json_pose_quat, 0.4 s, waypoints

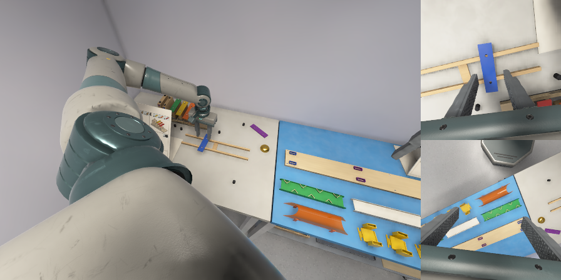R 512 -107 1268, 0 0 -100, 0 100 0, 128. L 428 520 850, 0 1 -100, -48 88 1, 52. Base. Head 51 52. Camera 103 60 1548, 38 47 -80, 78 -63 0
{"right": {"position": [0.512, -0.107, 1.268], "rotation": [0.001, 0.000, -1.000, 0.000], "gripper": 0.128}, "left": {"position": [0.428, 0.520, 0.850], "rotation": [0.001, 0.249, -0.969, -0.003], "gripper": 0.052}, "base": [0.000, 0.000, 0.000], "head": [0.889, 0.916]}

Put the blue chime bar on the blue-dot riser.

{"right": {"position": [0.511, -0.107, 1.268]}, "left": {"position": [0.426, 0.514, 0.803], "rotation": [-0.002, 0.248, -0.969, 0.002]}}
